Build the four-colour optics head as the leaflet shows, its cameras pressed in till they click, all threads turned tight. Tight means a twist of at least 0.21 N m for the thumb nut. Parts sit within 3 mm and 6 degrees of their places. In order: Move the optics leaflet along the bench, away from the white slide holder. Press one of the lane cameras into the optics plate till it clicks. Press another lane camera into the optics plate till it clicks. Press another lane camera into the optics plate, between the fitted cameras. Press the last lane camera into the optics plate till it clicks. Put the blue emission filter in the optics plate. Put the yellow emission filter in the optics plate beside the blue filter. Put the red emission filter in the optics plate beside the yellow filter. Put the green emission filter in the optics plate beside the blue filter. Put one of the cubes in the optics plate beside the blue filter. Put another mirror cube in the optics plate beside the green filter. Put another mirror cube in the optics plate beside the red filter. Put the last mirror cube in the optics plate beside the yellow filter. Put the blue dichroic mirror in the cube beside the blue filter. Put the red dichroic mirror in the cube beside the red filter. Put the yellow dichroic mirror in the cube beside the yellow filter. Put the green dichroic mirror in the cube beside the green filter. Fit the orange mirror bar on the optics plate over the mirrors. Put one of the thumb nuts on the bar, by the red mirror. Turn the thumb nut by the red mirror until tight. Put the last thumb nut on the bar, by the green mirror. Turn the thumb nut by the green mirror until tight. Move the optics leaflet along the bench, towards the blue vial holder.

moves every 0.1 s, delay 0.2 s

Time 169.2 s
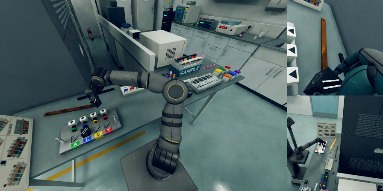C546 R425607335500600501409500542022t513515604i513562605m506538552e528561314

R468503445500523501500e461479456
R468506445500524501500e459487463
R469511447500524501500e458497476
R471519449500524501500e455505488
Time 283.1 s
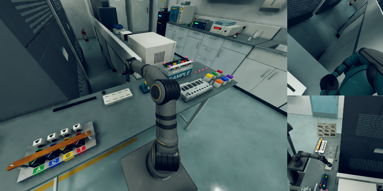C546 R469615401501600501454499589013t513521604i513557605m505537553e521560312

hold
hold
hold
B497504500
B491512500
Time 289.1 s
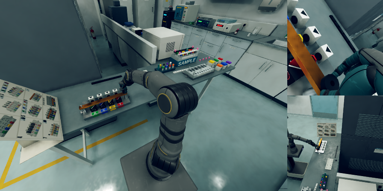C546 R465620376500600501447499585013t512522604i513557605m505537552e522551293

R501501501500558501500
R500501501501563501500
R501501501501568500500
R501501501501571500500
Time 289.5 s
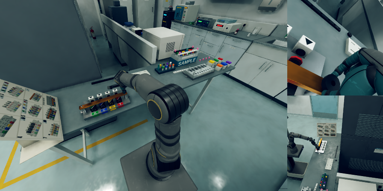C546 R465620376498600500511500599012t511522604i513558605m505537552e515551292

R501501501501573500500t502511498i501487497
R501501501500573500500t501504499i501495499
R500501500500571499500t499500500i500501500
R500501499500552499500t499500500i500502500
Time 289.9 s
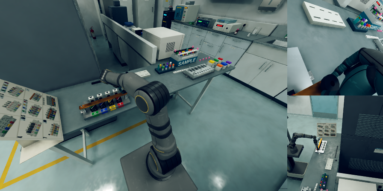C546 R465620377498600501580501559014t512521604i513558605m505537552e505558304

R500501499500530499500t500499500i500502500
Rt501498500i500502500
Rt501495500i500504500m500500501
Rt501495500i500505500m500499505
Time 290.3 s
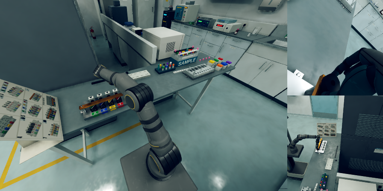C546 R465621376499600502596500528017t511520604i513561605m505537552e497566311

Rt501496500i500503500m500499507
Rm500499507
Rm500500505
R501500501t501499500m500500503
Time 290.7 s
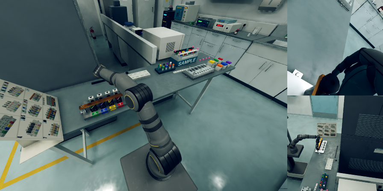C546 R465621376499600502596500527023t512515604i513565605m505536559e497566311

R501500501500489500500
R501500501500468500500m500500501
R501499501500447499500
R501499500500434499500
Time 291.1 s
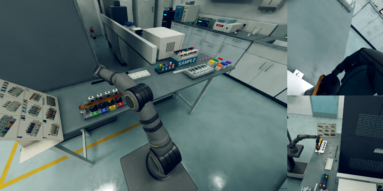C546 R465621377499600501589500545023t513514604i513565605m505536562e499564309

R501499499501429499500
R501499499501428499500
R501499499501430499500
R501499499501436500500
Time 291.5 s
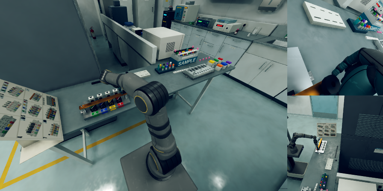C546 R465621377500600501530499596023t513514604i513565605m505536562e510553297

R501499500501442500500
R501499501501446500500
R501499502501449500500
R500499503501449500500e518503515
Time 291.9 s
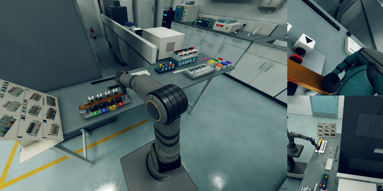C546 R465621376501600501463500593023t513514604i513565605m505536562e518550290

R500498503501444501500
R500498503500437501500
R499497502500431502500
R499497502500428502500
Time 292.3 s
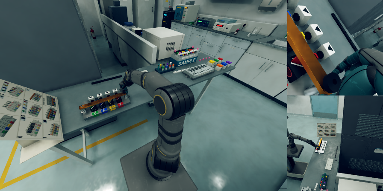C546 R466621376502600501420501560023t513514604i513565605m505536562e524552297

R500497502500427501500
R501498501499427500500t500501500i500499500
R501500501499427499500t500505500i500495500
R501501501499429499500
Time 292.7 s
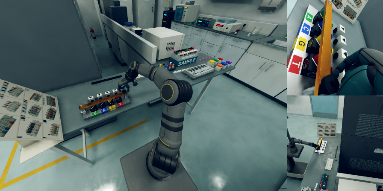C546 R465620376500600503402500482023t513514604i513565605m505536562e530563316

R501502500499447499500i500495500
Rt500503500i500495500
R502500499499506500500t500503500i500495500
R501499500499537501500t500503500i500495500
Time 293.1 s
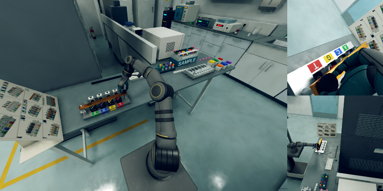C546 R465621376499600502433501426016t513519604i513559605m505536562e520578329

R501499500499559501500t500501500i500498500
R501499500499570501500t501511497i501488496m500500499
R501500500499573501500t503521493i503479492m500500497
R502500500499574502500t504526491i504475490
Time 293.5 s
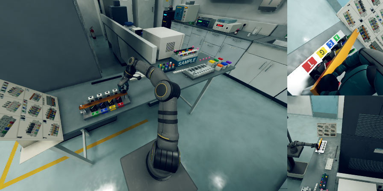C546 R465621376500600502405501468014t512520604i513557605m505536562e529567320

R502500500499574502500m500500497
R502500500499573502500t504526491i504476490m500500497
R501500500500568502500
R501500499500561502500i504475490m500500497
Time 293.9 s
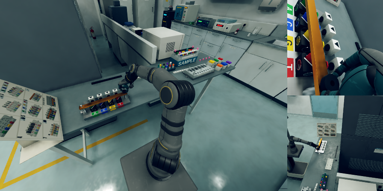C546 R465621377501600501418500558011t511522604i515556605m505536558e525553300

R500500499501556502500e477494474
R500499499500554501500t507524491m500500497
R500499500500554501500
R500499501501556501500
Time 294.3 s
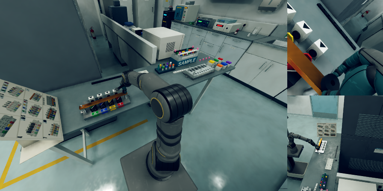C546 R465621376500600500462500593011t511523604i512557605m505536555e518550290

R500499501501562501500
R499499501501568500500m500501499
R499499501501572500500
R499499501501574500500t502515496i503484495
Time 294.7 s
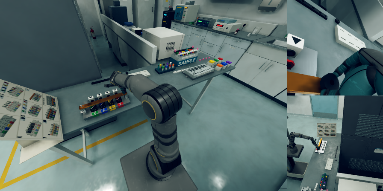C546 R465621376499600500528501596011t513522604i512557605m505536554e511552294

R499499501501574500500t500503499i500497499m500499501
R499499501501556500500t501500500i500501500m500499501
R500500500500513499500t502499500i500502500
R500500500500471499500t502499500i500502500
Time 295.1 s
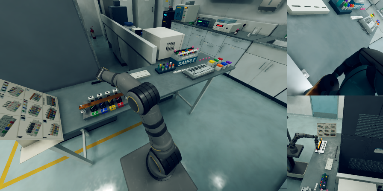C546 R465621377499600502590501543014t511520604i512558605m505536554e498562306

R501499500500442499500t502498500i500502500
R501499500501432499500t501493500i500506500m500500502
R500499499501428499500t500493500i500505500m500500505
R500500499501429499500t499496500m500500505
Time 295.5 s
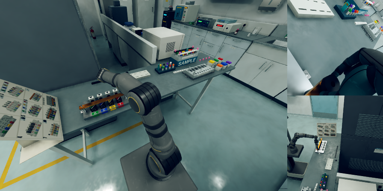C546 R465621377499600501559500581018t513518604i512561605m505536554e505555299

R500500499501434499500m500500505
R501499500501439500500m500500504
R501498501501444500500
R501498502501448500500
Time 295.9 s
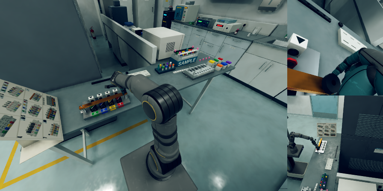C546 R465621376500600500478500598024t512514604i512564605m505536561e515550290

R501498503501449500500m500501501
R500498503501445501500e516505523
R499498502500439501500
R499498502500433502500
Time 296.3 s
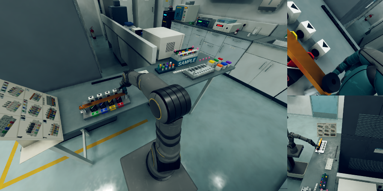C546 R466621376502600501426501568024t512514604i512564605m505537562e519551292

R498497502500429502500
R499498501500428502500
R500498501500427501500t500501500i500499500
R501500501500427500500t500505500i500495500
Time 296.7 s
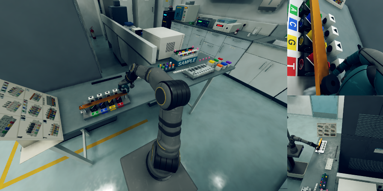C546 R465621376500600502400500505024t512514604i512565605m505537562e525558309

R501500501499428499500
R502501501499444499500i500495500
R502501500499467499500t500504500i500495500
R502501499i500495500
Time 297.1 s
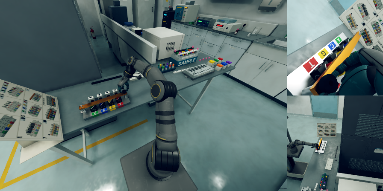C546 R465620377499600503427501432018t513518604i512560605m505537562e519574326

Rt500503500i500499500
Rt500503500
Rt500501500i501496499
R500500500499507500500t501511497i502485496m500500499
